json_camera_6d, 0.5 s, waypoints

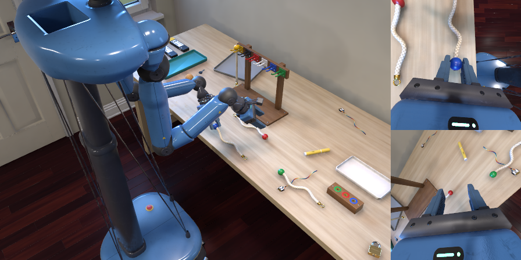R 280 -44 1622, 68 38 62, 0 85 -53, 55. L 98 -21 1877, 37 92 12, -89 39 -24, 28. Base. Camera 1288, -7 -74 -66
{"right": {"position": [0.280, -0.044, 1.622], "rotation": [0.729, -0.362, -0.581, 0.002, 0.849, -0.528], "gripper": 0.055}, "left": {"position": [0.098, -0.021, 1.877], "rotation": [0.270, 0.021, -0.963, -0.889, 0.391, -0.241], "gripper": 0.028}, "base": [0.000, 0.000, 0.000]}

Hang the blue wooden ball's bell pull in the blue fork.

{"right": {"position": [0.279, -0.044, 1.621], "rotation": [0.729, -0.362, -0.581, 0.002, 0.849, -0.528], "gripper": 0.055}, "left": {"position": [0.100, -0.132, 1.787], "rotation": [-0.101, 0.389, -0.916, -0.794, 0.523, 0.310], "gripper": 0.020}, "base": [0.000, 0.000, 0.000]}
